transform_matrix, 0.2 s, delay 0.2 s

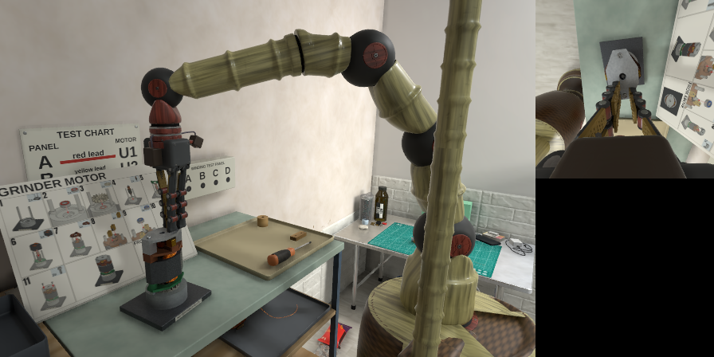R 414 490 189, 0 0 -100, 97 26 0, 16. Camera -244 781 440, 74 -64 -22, -65 -76 0
matrix: -0.256 0.967 0.001 0.414 0.967 0.256 -0.001 0.490 -0.002 0.001 -1.000 0.189; gripper: 0.016

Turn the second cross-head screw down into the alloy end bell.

matrix: -0.949 0.317 0.000 0.410 0.317 0.949 -0.002 0.486 -0.001 -0.002 -1.000 0.189
